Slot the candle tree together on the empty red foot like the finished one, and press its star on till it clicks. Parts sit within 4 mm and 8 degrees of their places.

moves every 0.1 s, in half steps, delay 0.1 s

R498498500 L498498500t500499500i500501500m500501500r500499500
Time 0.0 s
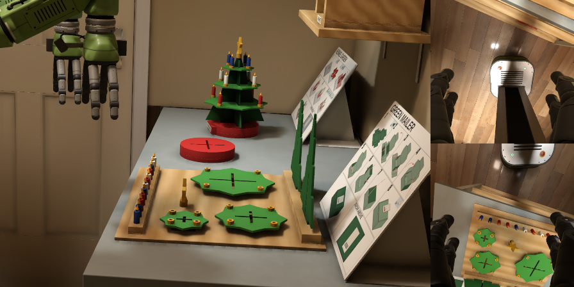C515 R445585611500600500470500595126t518426647i518574647m482574647r482426647e375550594 L413595687500600500530500405126t518574647i518426647m482426647r482574647e339554686

R506494490502496494500t500505500i500495500m500495500r500505500 L500500500t500495500i500505500m500505500r500495500
R520488478502490486500 L504500498i500505500m500505500r500495500
R520488478502490486500 Lt500495500i500505500m500505500r500495500
R510494488t500503500i500496500m500496500r500504500e502512500 Lt500497500i500504500m500504500r500496500
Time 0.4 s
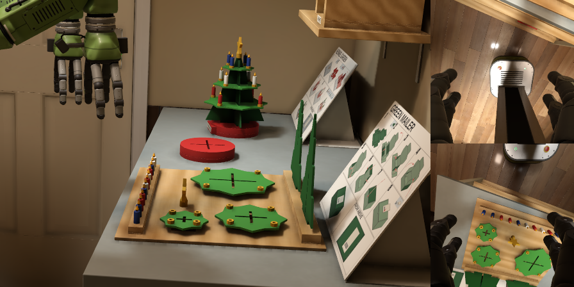C515 R448584608506600501466501594122t518431647i518569647m482569647r482431647e375552594 L414595687500600500530500405122t518569647i518431647m482431647r482569647e339554686

R504496492500496496500t500505500i500495500m500495500r500505500e506514500 L500500498t500495500i500506500m500506500r500494500e500500500
R524484472502486484500t500510500i500490500m500490500r500510500 L504500498t500491500i500510500m500510500r500490500
R550470442504472468500t500510500i500489500m500489500r500511500 L510498496t500490500i500511500m500511500r500489500
R562462422502466460500t500508500i500489500m500489500r500510500e502516488 L512498496t500492500i500511500m500511500r500489500
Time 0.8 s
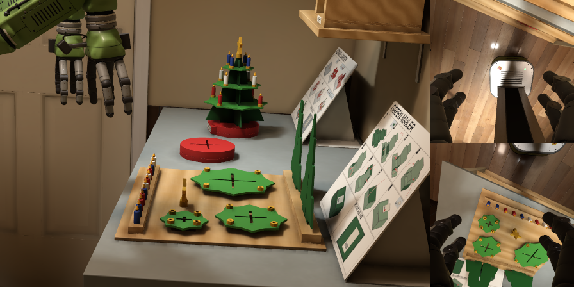C515 R453581604515599504458503591106t518439647i518561647m482561647r482439647e376556594 L415595687500600500530500405105t518561647i518440647m482440647r482560647e340554686

R560460416498466460500t500506500i500489500m500489500r500511500e506508486 L510502494t500494500i500511500m500511500r500489500e506496500
R554456414496466462500t500505500i500489500m500489500r500511500 L508500496t500495500i500511500m500511500r500489500
R548456410494466466500t500506500i500489500m500489500r500511500 L504500496t500494500i500511500m500511500r500489500
R542454410492468470500t500507500i500489500m500489500r500511500 L504498498t500493500i500511500m500511500r500489500
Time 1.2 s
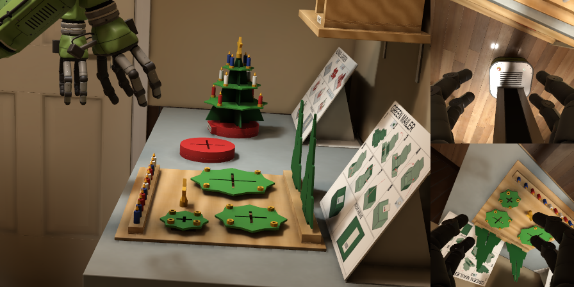C515 R466572586540591511439518577085t518447647i518548647m482548647r482452647e378559590 L417596686500600500530500405084t518553647i518453647m482453647r482547647e342553686

R536456412490470474500t500508500i500489500m500489500r500511500 Lt500492500i500512500m500512500r500488500
R526462428490476480500t500508500i500488500m500488500r500512500 Lt500491500i500512500m500512500r500488500
R514474448492484488500t500509500i500488500m500488500r500512500 L498500500t500491500i500512500m500512500r500488500
R504486472496492494500t500508500i500488500m500488500r500512500 Lt500491500i500512500m500512500r500488500
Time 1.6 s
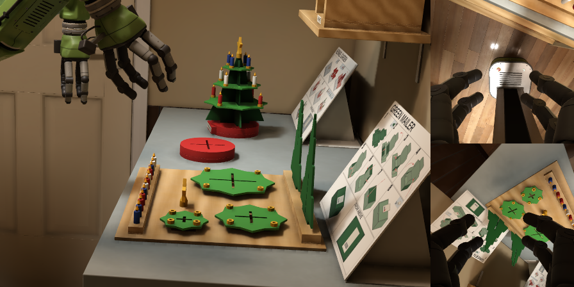C515 R474564569552584515429533562062t518457647i518535647m482535647r482465647e385558584 L418596685500600500530500405060t518543647i518466647m482466647r482534647e343553686

R498492492t500511500i500489500m500489500r500511500 L496500502t500488500i500511500m500511500r500489500
Rt500512499i500494499m500494499r500506499 Lt500488500i500506500m500506500r500494500
Rt500513500i500496500m500496500r500504500 Lt500488500i500504500m500504500r500496500
Rt500503499i500494498m500494498r500506498 Lt500497499i500506498m500506498r500494498
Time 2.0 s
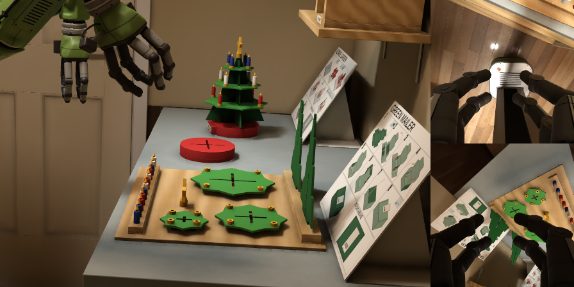C515 R474563567553584515428535560038t518470647i518523647m482523647r482476647e386557583 L418596685500600500530500405036t518529647i518477647m482477647r482523647e343553686

Rt500512497i500479493m500479493r500521493 Lt500487495i500521492m500521492r500479492
Rt500504500i500499500m500499500r500501500 Lt500495500i500501500m500501500r500499500
R496498502t500510498i500491497m500491497r500509497 L496498500t500490498i500510497m500510497r500490497
Rt500499501i500511503m500511503r500489503 Lt500502503i500489504m500489504r500511504
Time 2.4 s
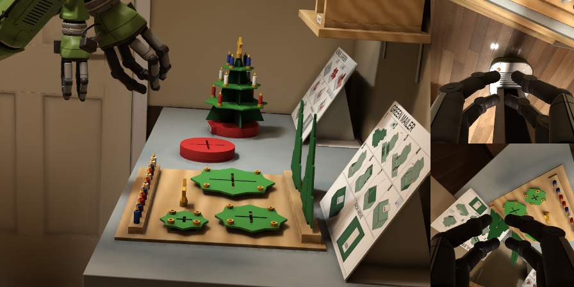C515 R474563567553584515428535560018t518479646i518513644m482513644r482487644e386557583 L418596685500600500530500405015t518519645i518488644m482488644r482512644e343553686

Rt500498501i500508502m500508502 Lt500502501
hold
Rr500496501
Lt500501500 B502501501
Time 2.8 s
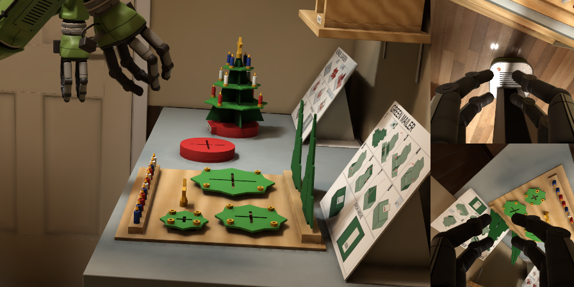C515 R474563567553584515428535560027t518478646i518521646m482521646r482479646e386557583 L417596685500600500530500405024t518520646i518480647m482480647r482520647e343553686

B508506504
B517513510
B526520515
R506500514498500500500 B535526520
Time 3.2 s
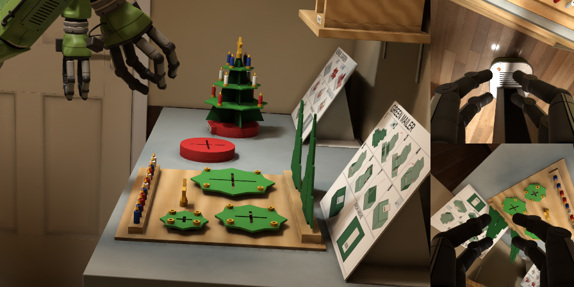C515 R478563573553583516427535559028t518478647i518522646m482522646r482478646e389557587 L419595690500600501532500405026t518521646i518479647m482479647r482521647e345553690

B542532524
B548536528
B551539530
R498498500 B552540531
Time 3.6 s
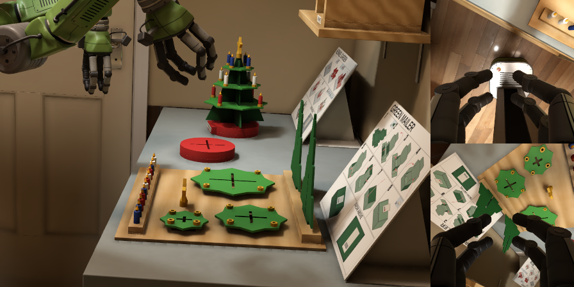C515 R496563605551584520423535553028t518478647i518522646m482522646r482478646e404557609 L429596717500600500539500408026t518521646i518479647m482479647r482521647e353553708

B552540530
B551539530
B548536528
B543532525
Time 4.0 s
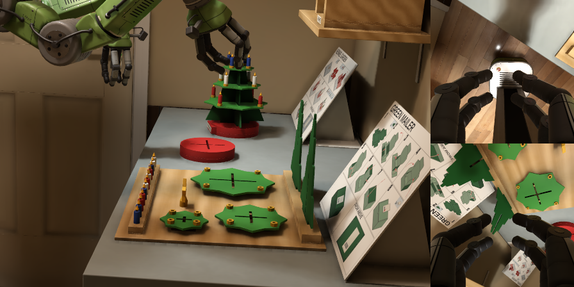C515 R514563643549584524418535546028t518478647i518522646m482522646r482478646e422557639 L436596749500600500547500412026t518521646i518479647m482479647r482521647e362553733

B536527521
B528521516
B519515511
B510507506
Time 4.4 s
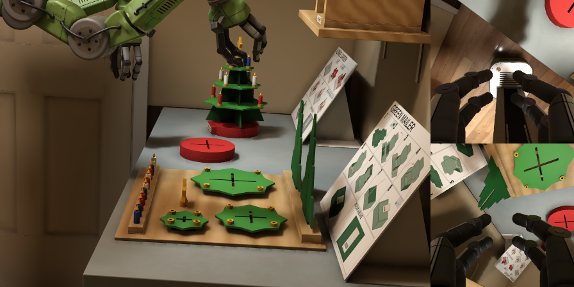C515 R524563669548584526416535541028t518478647i518522646m482522646r482478646e432557661 L440596771500600499552500415026t518521646i518479647m482479647r482521647e366553751

hold
hold
hold
hold
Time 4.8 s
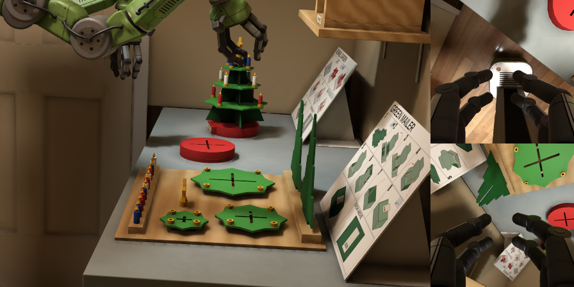C515 R524563670548584527416535540028t518478647i518522646m482522646r482478646e434557665 L439596771500600500553500415026t518521646i518479647m482479647r482521647e367553754

hold
hold
hold
hold
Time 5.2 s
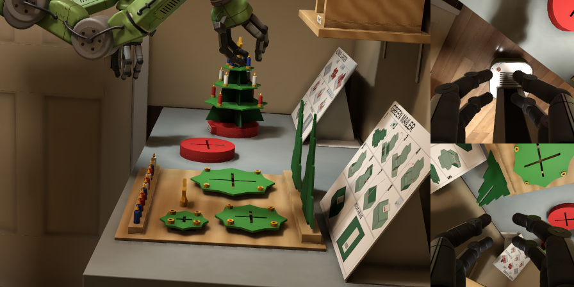C515 R524563671547584527415535540028t518478647i518522646m482522646r482478646e434557664 L440596772500600500553500415026t518521646i518479647m482479647r482521647e368553754

hold
hold
R498502500 L498504500
R498514502e502514500 L498514502e502514500
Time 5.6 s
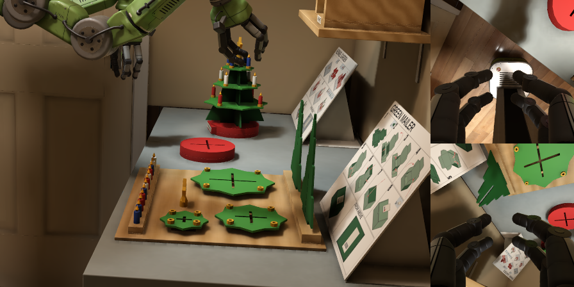C515 R524563670548584527415535540028t518478647i518522646m482522646r482478646e434557665 L440596771500600500553500415026t518521646i518479647m482479647r482521647e367553754

R498528502e502530500 L498528502e502530500
R498540502e500542500 L498542500e500542500
R498550500e496546500 L498550500e500548500
R496552498e496550500 L498552500e500550500
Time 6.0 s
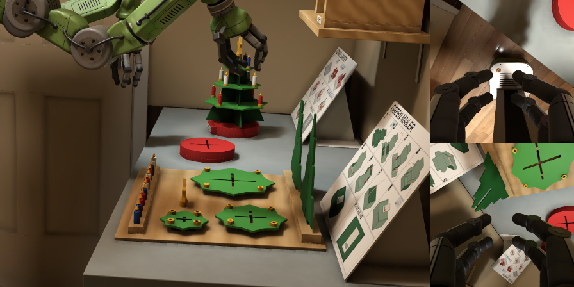C515 R524570671548584527415535540028t518478647i518522646m482522646r482478646e434563665 L440603772500600500553500415026t518521646i518479647m482479647r482521647e367559754

R496548498e498548500 L498548500e500548500
R498542500e502544500 L498542500e500544500
R498538502e502542500 L498538500e500542500
R498538500e502542500 L498540500e500542500
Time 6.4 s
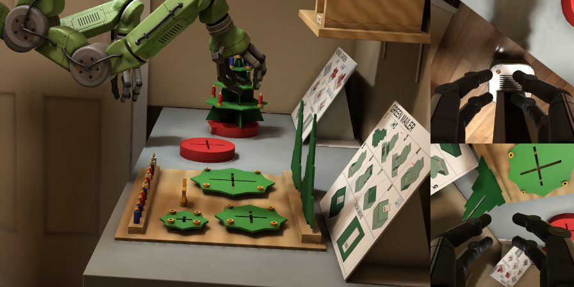C515 R524581671548584527415535540028t518478647i518522646m482522646r482478646e434573665 L440614772500600500553500415026t518521646i518479647m482479647r482521647e367569754

R498540500e500542500 L498542500e500542500
R496540500e500542500 L498542500e500542500
R496540500e500542500 L498540500e500542500
R498534500e502538500 L498534500e500538500
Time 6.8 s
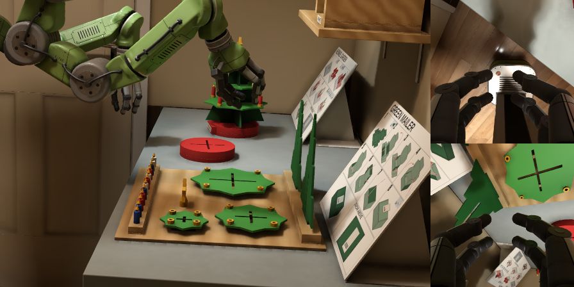C515 R524590671548584527415535540028t518478647i518522646m482522646r482478646e434582665 L440623772500600500553500415026t518521646i518479647m482479647r482521647e367578754

R498524500e504532500 L498524500e502530500
Re504518500 Le500516500
hold
hold
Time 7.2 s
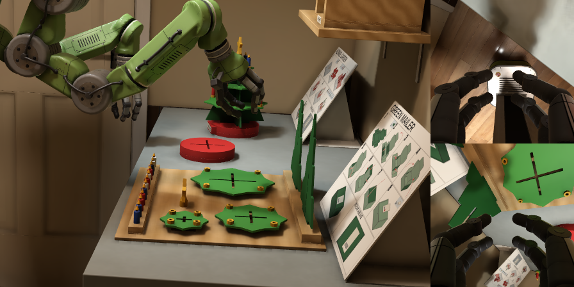C515 R524594671548584527415535540028t518478647i518522646m482522646r482478646e434589665 L440627772500600500553500415026t518521646i518479647m482479647r482521647e368584754

L496502500
hold
R498500498 L498500500
R508496486498494502500 L498498500
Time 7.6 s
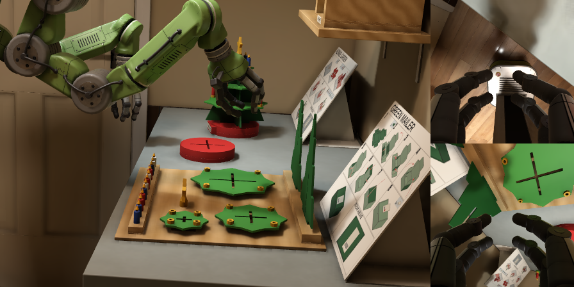C515 R524594671548584527415535540028t518478647i518522646m482522646r482478646e434589665 L440627772500600500553500415026t518521646i518479647m482479647r482521647e367584754

R524492472498488504500 L496498502
R546494454498480510500e528486488 L492496502e498508500
R564498442500474516500 L490496502
R578504446502468522500 L488496500
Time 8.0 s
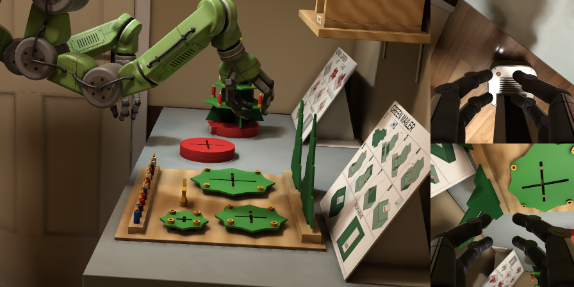C515 R531594664540586531410531530028t518478647i518522646m482522646r482478646e442584661 L439627772500600500553500415026t518521646i518479647m482479647r482521647e367585754

R584512456506468524500 L486498500
R580524472508472524500 L486500500
R572528488508478522500 L486500500
R562530498508482520500 L486500500e494508498
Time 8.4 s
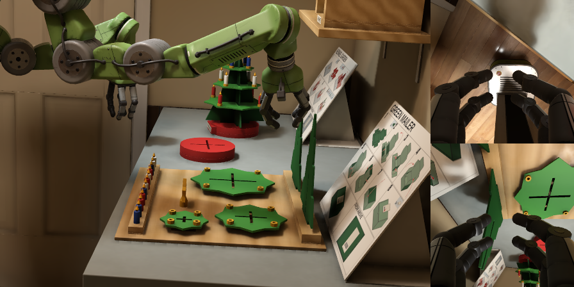C515 R548598656515589542401512510028t518478647i518522646m482522646r482478646e466567652 L437626772500600500553500415026t518521646i518479647m482479647r482521647e365585753

R548526504506486516500 L486502500e494510500
R532518506504490510500 L490502500
R514508504
R502502502500500500500
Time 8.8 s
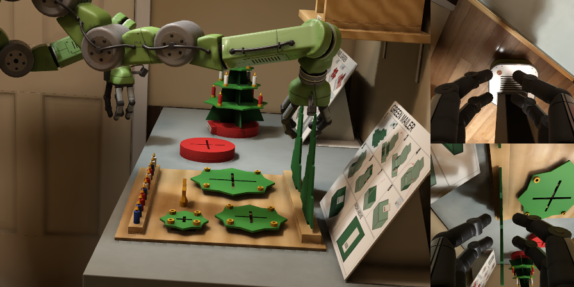C515 R557603656500588547400500500028t518478647i518522646m482522646r482478646e483556648 L435627772500600500553500415026t518521646i518479647m482479647r482521647e363586753

hold
hold
R498514510
R498530522498500498500
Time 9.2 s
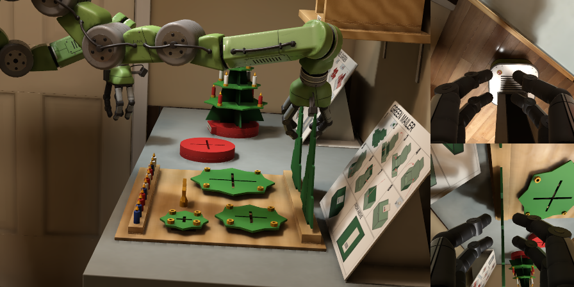C515 R558603657500588547400500501028t518478647i518522646m482522646r482478646e483555648 L435627772500600500553500415026t518521646i518479647m482479647r482521647e363586753

R496540528t500504499i500494499m500494499r500505499
R496538526t500502500i500498500m500498500r500501500
R496536522t500505498i500493498m500493498r500507498
R496534520t500514495i500480492m500480492r500520492
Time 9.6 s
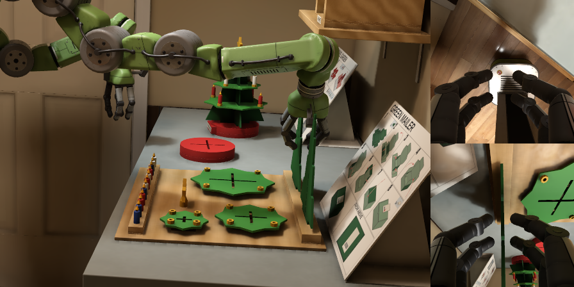C515 R558612662501589546400501500022t518481646i518519646m482519646r482480646e482561651 L435627772500600500553500415026t518521646i518479647m482479647r482521647e363586753

R498530518t500503501i500497501m500497501r500503501
R498526516t500498501i500501501m500501501r500499501
R496516510t500505498i500491496m500490496r500510496
Rt500499501i500504502m500504502r500497502
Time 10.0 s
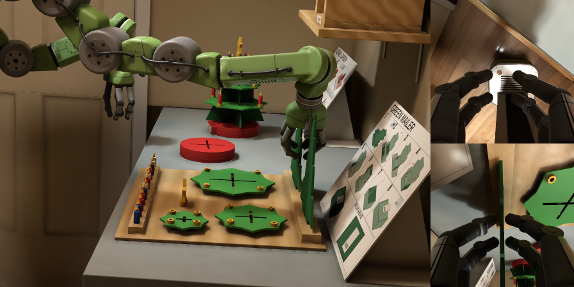C515 R558619665500589546400500500012t518485646i518512645m482512645r482487645e482565653 L435627772500600500553500415026t518521646i518479647m482479647r482521647e363586753

hold
Rt500499501i500499501m500499501r500502501
Rt500516493i500476488m500476488r500524488
Rt500528484i500460473m500459473r500540473
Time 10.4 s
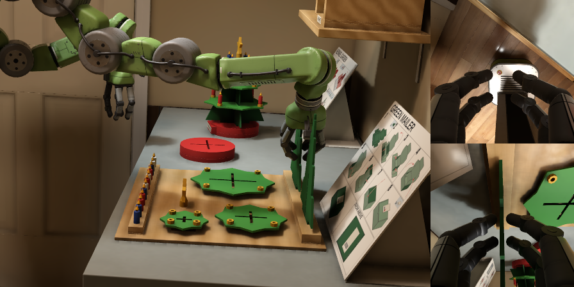C515 R557619665501589546400501500008t518487645i518511645m482511646r482488646e481566653 L435627772500600500553500415026t518521646i518479647m482479647r482521647e363586753

Rt500496502i500503502m500503502r500498502
Rt500508497i500486494m500486494r500516493
Rt500520489i500470481m500470481r500532480
Rt500529481i500460469m500460469r500542467
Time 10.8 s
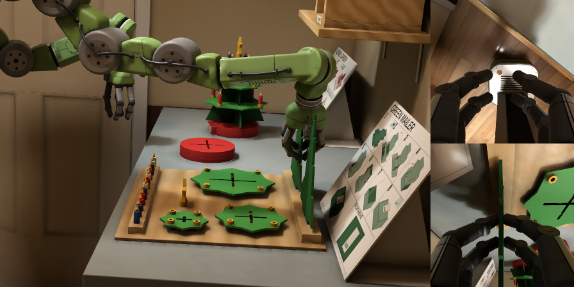C515 R558619665501589546400501501000t518491645i518507644m482507645r482491645e481566653 L435627772500600500553500415026t518521646i518479647m482479647r482521647e363586753

hold
Rt500527482i500462470r500541468
Rm500462470r500540469
Rt500526483
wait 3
R498496502
hold
hold
R496496500
hold
R496492500
R498482500
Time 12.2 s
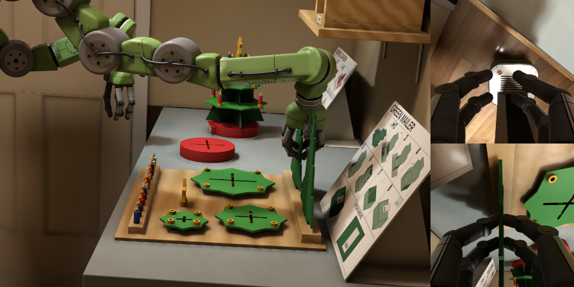C515 R558618665501589546400501501000t518492644i518506644m482506644r482492645e481566653 L435627772500600500553500415026t518521646i518479647m482479647r482521647e363586753

R498470502
R496460502
R480462508500500498500
R452472520500500494500
